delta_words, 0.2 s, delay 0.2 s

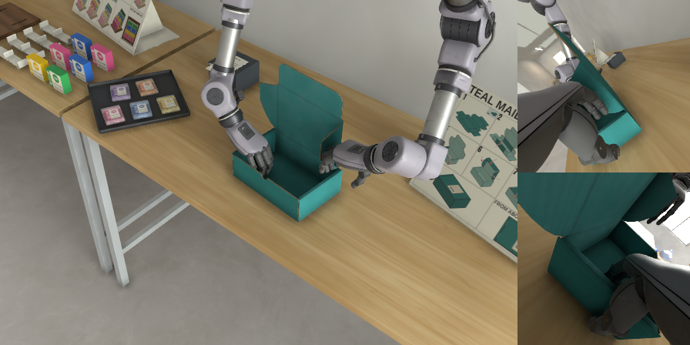R -11 1078 1224, -1 100 1, 82 1 -57, 52, tips 15 13 124, 23 80 125, 5 80 125, -14 81 122, -35 81 109. L 207 979 1079, -17 97 20, 63 26 -73, 53, tips 15 -13 124, 23 -80 125, 5 -82 125, -14 -81 122, -35 -81 109. Base. Camera 1915, 0 67 74, 100 0 0

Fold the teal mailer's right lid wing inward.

R left 2 down 5 away 1 tipaway 1 tipleft 1 open 2t500500500i500499500m500504501r500500500l500500500 L left 24 down 1 away 14 cw 14 open 1t500500500i500500500m500500501r500500500l500501500 B500500500
